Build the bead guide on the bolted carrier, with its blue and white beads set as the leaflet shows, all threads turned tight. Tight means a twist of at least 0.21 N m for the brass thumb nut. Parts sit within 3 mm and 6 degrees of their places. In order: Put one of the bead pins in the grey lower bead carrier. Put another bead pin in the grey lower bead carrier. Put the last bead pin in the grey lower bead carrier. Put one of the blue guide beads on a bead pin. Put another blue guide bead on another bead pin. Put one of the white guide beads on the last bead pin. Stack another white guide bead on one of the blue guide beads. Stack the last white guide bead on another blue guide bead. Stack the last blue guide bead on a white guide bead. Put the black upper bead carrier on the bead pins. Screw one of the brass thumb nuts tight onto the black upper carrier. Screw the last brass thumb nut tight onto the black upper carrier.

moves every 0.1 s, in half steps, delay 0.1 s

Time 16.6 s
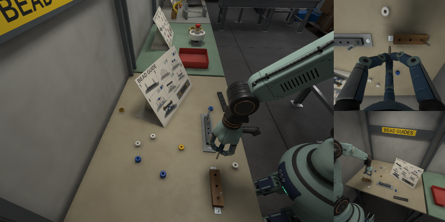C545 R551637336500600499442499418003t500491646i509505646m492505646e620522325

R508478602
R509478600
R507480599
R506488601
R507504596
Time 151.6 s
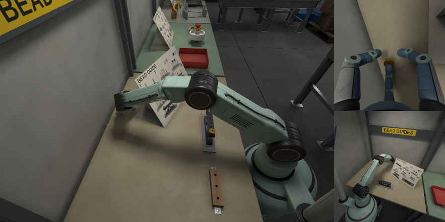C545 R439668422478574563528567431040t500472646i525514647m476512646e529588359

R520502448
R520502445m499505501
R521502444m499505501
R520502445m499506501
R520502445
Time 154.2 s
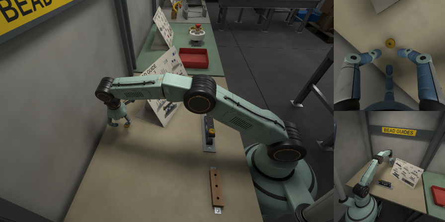C545 R442660389499598518512518402042t500472646i525514647m475514647e527590357

R513536517480510500500
R505530506490504500500
R502516501
hold
hold
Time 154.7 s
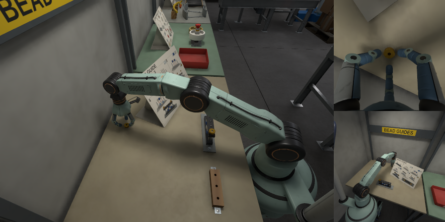C545 R445668393500600500505500400042t500472646i525514647m475514647e527596364

hold
R500502500
R500506500
R500510500500502500500
R500510500
R500510500
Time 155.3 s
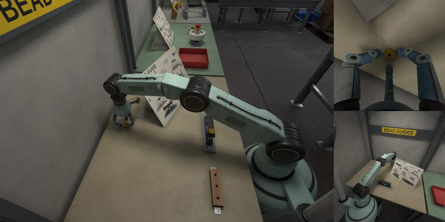C545 R445669393500600500505500400042t500472646i525514647m475514647e527596364

R501510498
R501510498
R500508500
R499508502
R500510500
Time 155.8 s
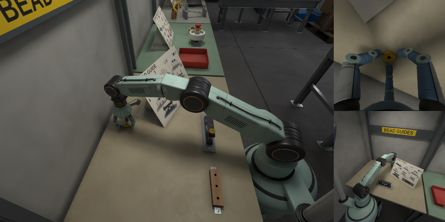C545 R445672393500600500504500400042t500472646i525514647m475514647e526597364

R500508500
hold
hold
hold
Rt500504501i495497500m505498500
hold
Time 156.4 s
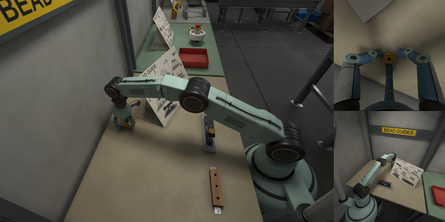C545 R445673393500600500504500400041t500472646i525514647m475514647e526597364

Rt500504500i495497500m505497500
Rt500506500i495497500m504497500
Rt500506500i495497500m504497500
Rt500505500i495497500m505497500
Rt500500499i499499499m502499500
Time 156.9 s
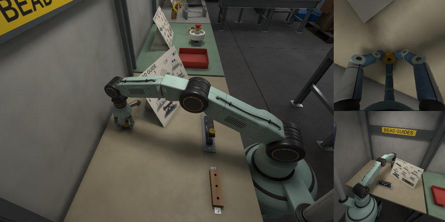C545 R445673393500600500504500400027t500479647i518511648m481511647e526597364

Rt500505498i494496497m505497498
Rt500508496i490494494m508495495
Rt500508497i491494496m507496496
R501490498
R501474498
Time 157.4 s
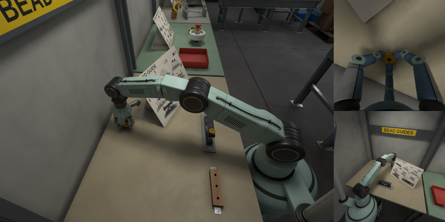C545 R445673393500600500504500400025t500480647i517510647m482510646e526597364

R505462476500498500500
R509460440
R521464414500498500500
R535474407
R553480413500496500500
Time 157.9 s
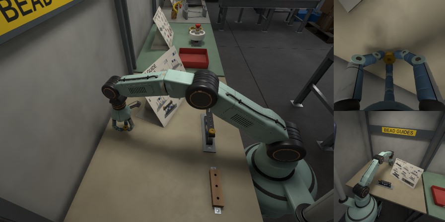C545 R448664379500600500506500400025t500480647i517510647m482510646e530586358

R571482426t500508497i490493495m509495496
R586482446498498499500t500509497i489492495m510495496
R597482469498498499500i489492494m510495495
R605482488500496497500t500509496
R605482505m510494495
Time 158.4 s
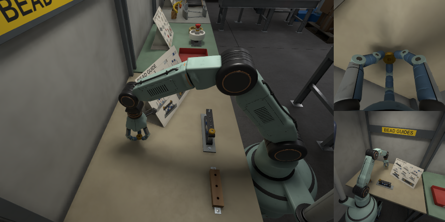C545 R470659364499600501508501400024t500480647i517510647m483510646e547563348

R604484516500498497500
R606484525498496499500
R601482531
R601482538500498497500
R598482542501498498500
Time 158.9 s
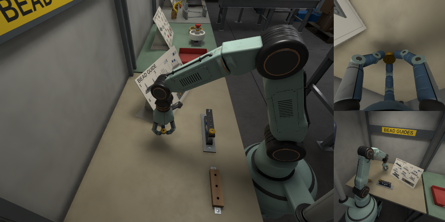C545 R496655369499600500511500401024t500480647i517510647m483510646e569548346

R596484545501496498500
R596482548
R595482549500498497500
R593482553500498497500
R592482554501496498500
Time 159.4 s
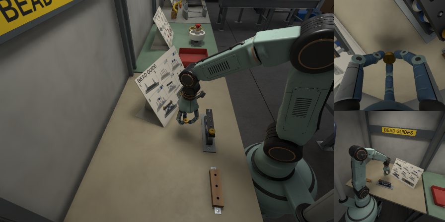C545 R525650382499600500514500401024t500480647i517510647m483510646e586542342

R592482557
R590482556502498497500
R583484553501498496500
R572488547
R553498539501498498500
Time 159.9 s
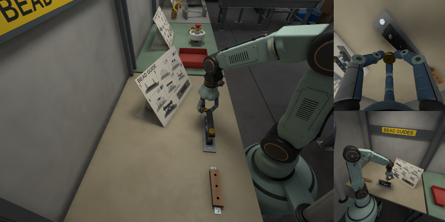C545 R549645396499600500516500401024t500480647i517510647m483510646e594540336

R533506526
R515508513
Rt500508497i490494495m507495497
Rt500506498i492495496m506496498
R500500500
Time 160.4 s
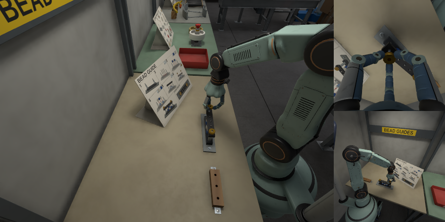C545 R555646401500600500517500401024t500480647i517510647m482510646e594540336

Rt500507497i492494496m507496497
R500502500
R500506500
R500508500
R500508500
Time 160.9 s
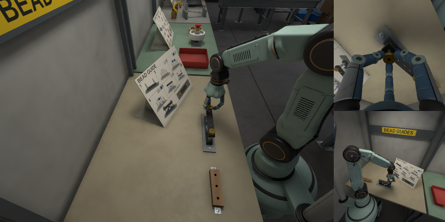C545 R555647401500600500517500401025t500480647i517510647m482510647e594540336

R500508500
R500510500
R500510500
R499508502
R499508502
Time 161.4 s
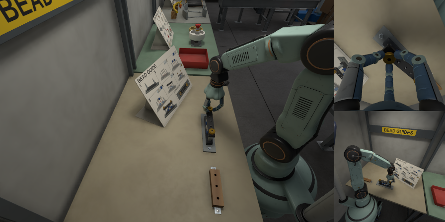C545 R556650401500600500517500401025t500480647i517510647m482510647e593540337

R500508500
R500506500
R500504500
Ri491493495m508495496
Rt500508497i490492495m509495496
R500500500t500509496i489492494m510494495
Ri489492495
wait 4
R502500501500522500500t500507498i491493496m508496497
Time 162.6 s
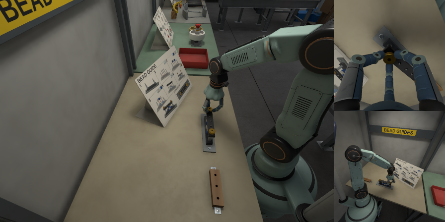C545 R555651401500600500517500401024t500480646i517510647m482510646e592540338

R502500501500548500500t500507497
R500500500500578500500t500508497i490493495m509494496
R500502500500602500500t500509496i489492494m510493495
R500502500499612502500t500510496i487492493m511492494
R500500500499614502500m512492494
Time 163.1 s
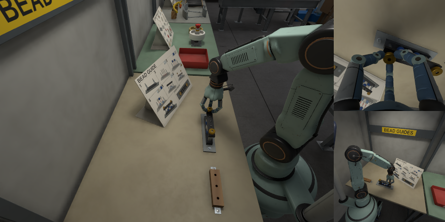C545 R555651401500600501463501407024t500480647i518510647m483511646e592540338

R500500500500614500500
R501502498500614500500
R501500498500616500500m511492494
R502500501499616502500
R500502500499612502500
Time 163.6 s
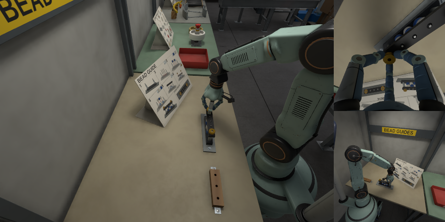C545 R555651401500600501403500477024t500480647i517510647m483510646e592540338

R501500498500612500500
R501500498500614500500
R501502498499614502500
R501500498499614502500
R501500498500616500500
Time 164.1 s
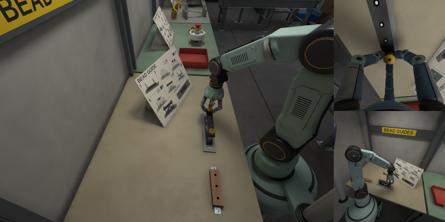C545 R555651401500600500441500580024t500480647i517510647m483510646e592540338

R500502500500614500500
R501500498500612500500
R501500498500612500500
R500502500500614500500
R500500500500614500500
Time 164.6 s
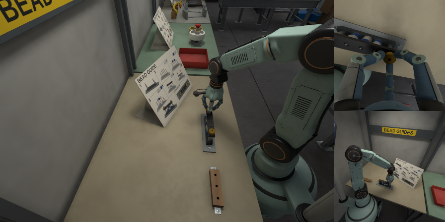C545 R556651401500600500543500590024t500480647i518510647m483510646e592540338

R501500498500612500500
R501500498502612501500i486493494
R500500500502614501500
R500500500500614500500
R500500500500614500500
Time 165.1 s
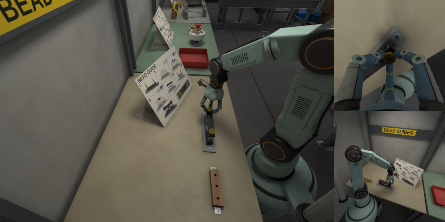C545 R555651401500600500600500507024t500480647i518510647m483510646e592540338

R501500498500616500500
R501500498500608500500
R501500498500566500500
R500500500500524500500
Ri487494494m509493495
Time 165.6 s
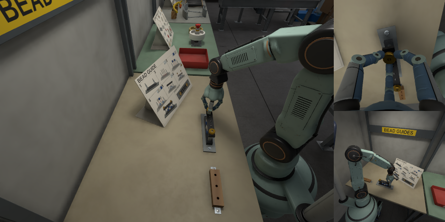C545 R555651401500600500566500424024t500480647i517510647m483510646e592540338

Rt501509496i488495495m508493496
R501500498500498500500t500506498i492496497m505496498
R501500498500494500500t500502499i498498499m502499499
R500500500500482500500t500499500i501500500m500501500
R500500500498446499500t500497500i503501500m498502500
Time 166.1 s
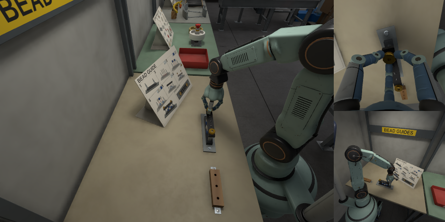C545 R556651401500600500565500424025t500479647i517510647m482509646e592540338

R500500500498410499500t500496500i504502500m496503500
R500500500500392500500t500496499i505503499m496503499
R500500500500390500500i503502499m498502500
R500500500500390500500t500499500
R500500500500388500500
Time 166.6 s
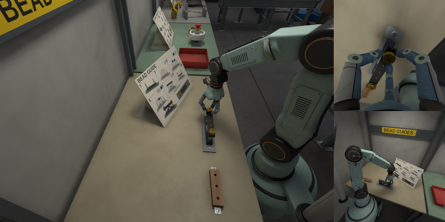C545 R556651401501600500600499493036t500474646i522513646m478513646e592540338

R500500500500388500500
R500500500500388500500
R500500500500392500500
R500500500500390500500
R500498500500388500500
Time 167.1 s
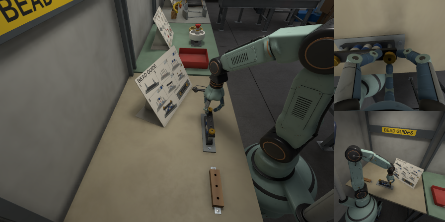C545 R556651401500600500556500583037t500474647i523513646m478513646e592540338

R500498500498390499500
R500500500498388499500
R500500500500390500500
R500500500500388500500
R500500500500388500500
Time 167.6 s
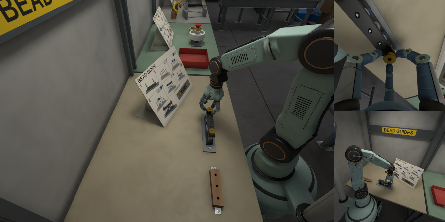C545 R556651401500600500457500590037t500474647i523513646m478513646e592540338

R500500500500390500500
R500500500500388500500
R500500500500390500500
R500500500500388500500
R500500500501390498500
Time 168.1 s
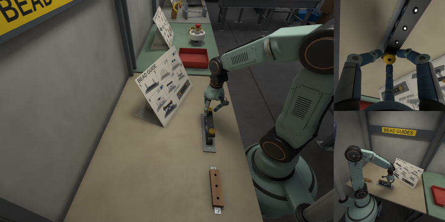C545 R556651401500600500400500507037t500474647i523513646m478513646e592540338

R500500500501388498500
R500500500500388500500
R500500500500388500500
R500500500500388500500
R500500500500388500500
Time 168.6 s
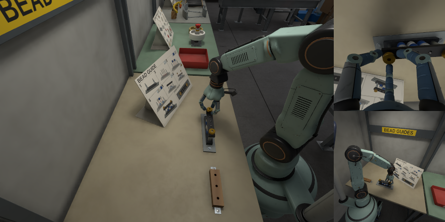C545 R556651401500600500444500417037t500474647i523513646m478513646e592540338

R500500500500388500500
R500500500500398500500
R500500500500436500500
hold
hold
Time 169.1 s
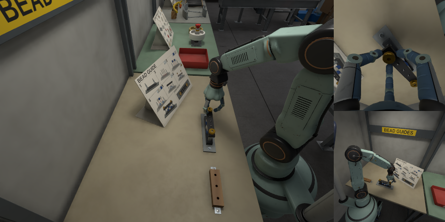C545 R556651401500600500530500405037t500474647i523513646m478513646e592540338

hold
R500500500500504500500t500506499i497498500m504498500
R500500500500508500500
R500500500500512500500t500505500i497498500m504498500
R500500500500522500500t500499500i496498500m504497500
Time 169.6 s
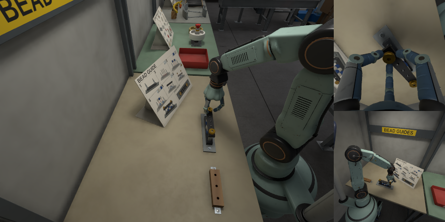C545 R556651401500600500529500404031t500478646i521512646m480512646e592540338

R500500500500556500500m504497500
R500500500500592500500i496498501m499500500
R500500500500606500500t500501500i499500500m501498499
R500500500500608500500t500505499i495497498m506495497
R500500500500610500500t500509497i491495495m512493495
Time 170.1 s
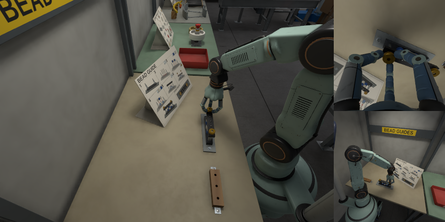C545 R556651401500600500478500402028t500476646i518510647m482512647e592540338

R502500501500612500500t500510496i488494494m514491493
R502500501500610500500
R500500500500610500500
R500500500500610500500
R503500500500610500500
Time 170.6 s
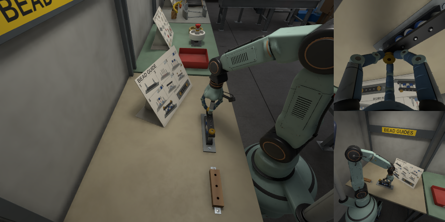C545 R555651401500600500402500479024t500479646i517510646m483511647e592540338

R503500500500610500500m512490493
R503500500499610502500
R503500500499612502500
R501500498500612500500
R501500498500610500500
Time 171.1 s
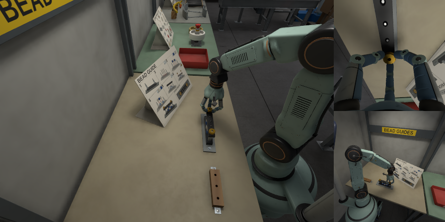C545 R555651401500600500432500574024t500480646i517510646m484511646e592540338

R501500498500608500500
R501500498500610500500
R501500498500610500500
R501500498500612500500i487495494
R501498498499610502500
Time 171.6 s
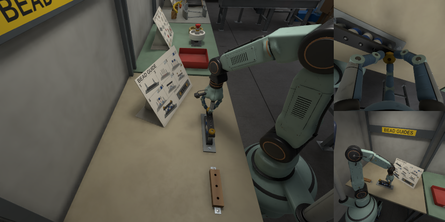C545 R555651401500600500529500596024t500480646i517510646m484511646e592540338

R501498498499610502500
R501500498500610500500
R501500498500610500500
R501498498500610500500
R501498498500612500500
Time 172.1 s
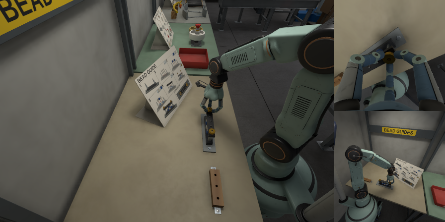C545 R556651401500600500594500534024t500479646i517510646m483511646e592540338

R500500497500612500500
R500498497500610500500
R501498498500604500500
R500500500500564500500
R500498500500524500500
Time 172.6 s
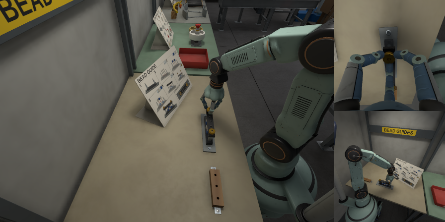C545 R556651401500600500572500430024t500479646i517510646m483510646e592540338

Rt500507497i490497495m510493495
Rt500505498i492498497m508494496
hold
Rt500506498
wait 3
R500498500500494500500t500503499i496499498m505497498
R500498500500482500500t500499500i500499500m501500500
